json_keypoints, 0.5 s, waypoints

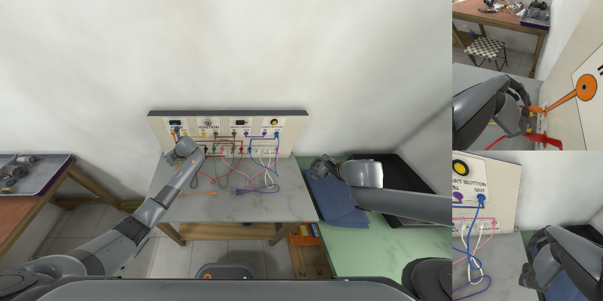R 473 -352 167, 13 34 -93, 82 -57 -10, 11, tips 18 27 107, 26 66 109, 6 44 75, -13 40 67. L 643 260 75, 66 0 -75, 41 -83 37, 0, tips 15 -39 107, 25 -55 110, 6 -45 63, -14 -43 56. Base. Head 0 49. Camera 128 0 699, 66 0 -75, 0 -100 0
{"right": {"points": [458.1, -393.4, 278.5, 460.5, -343.3, 168.4, 485.9, -361.0, 165.3], "thumb": [17.7, 27.2, 107.5], "index": [25.7, 65.7, 108.6], "middle": [5.6, 44.0, 75.0], "ring": [-13.1, 40.1, 66.5]}, "left": {"points": [564.0, 260.7, 165.5, 647.2, 251.8, 78.9, 638.9, 268.4, 71.5], "thumb": [15.2, -39.1, 106.6], "index": [24.6, -54.9, 109.7], "middle": [5.6, -44.7, 63.2], "ring": [-13.6, -42.8, 56.2]}, "base": [0.0, 0.0, 0.000], "head": [0.002, 0.850]}

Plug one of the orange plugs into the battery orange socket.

{"right": {"points": [458.3, -393.6, 278.3, 460.6, -343.4, 168.2, 486.2, -361.3, 165.0], "thumb": [17.5, 27.3, 107.4], "index": [25.7, 65.3, 108.5], "middle": [5.6, 43.9, 74.7], "ring": [-13.3, 40.0, 66.8]}, "left": {"points": [564.4, 260.6, 166.2, 648.2, 251.6, 80.2, 640.0, 268.2, 72.8], "thumb": [18.5, -46.3, 103.4], "index": [23.6, -44.7, 103.3], "middle": [5.6, -44.8, 63.1], "ring": [-13.6, -42.9, 56.0]}, "base": [0.1, 0.0, 0.000], "head": [0.004, 0.851]}
